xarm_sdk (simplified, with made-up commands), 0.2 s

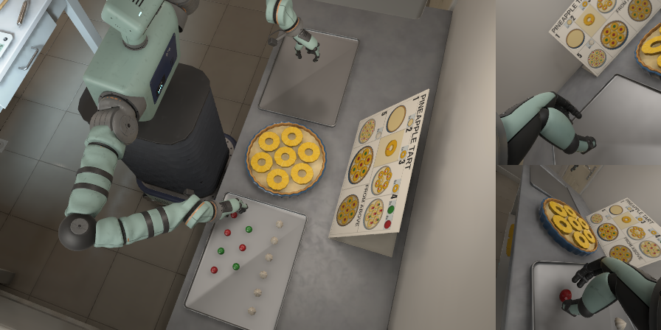R 422 -307 41, 0 0 -100, 77 64 0, 31, tips 12 17 105, 20 61 105, 5 62 105. L 504 242 135, 0 0 -100, -100 0 0, 24, tips 13 -14 105, 13 -65 106, 5 -37 62. Base. Camera 694 -605 1293, -20 34 -92, 94 32 -9
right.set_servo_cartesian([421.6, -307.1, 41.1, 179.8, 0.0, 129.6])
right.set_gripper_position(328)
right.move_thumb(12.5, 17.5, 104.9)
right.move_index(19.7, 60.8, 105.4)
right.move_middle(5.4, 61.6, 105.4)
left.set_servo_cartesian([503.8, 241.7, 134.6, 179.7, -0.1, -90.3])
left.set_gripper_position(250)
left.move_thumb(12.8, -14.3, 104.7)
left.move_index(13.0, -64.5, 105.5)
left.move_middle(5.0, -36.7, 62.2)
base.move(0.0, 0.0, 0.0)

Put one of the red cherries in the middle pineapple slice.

right.set_servo_cartesian([422.0, -308.4, 26.5, 180.4, -0.3, 129.7])
right.set_gripper_position(209)
right.move_thumb(12.5, 24.5, 104.9)
right.move_index(19.7, 56.5, 105.3)
right.move_middle(5.4, 57.3, 105.3)
left.set_servo_cartesian([503.9, 241.5, 134.5, 179.7, -0.1, -90.3])
left.set_gripper_position(251)
left.move_thumb(13.3, -14.2, 104.7)
left.move_index(13.0, -65.2, 105.5)
left.move_middle(5.2, -36.3, 61.8)
base.move(-0.2, 0.0, 0.0)
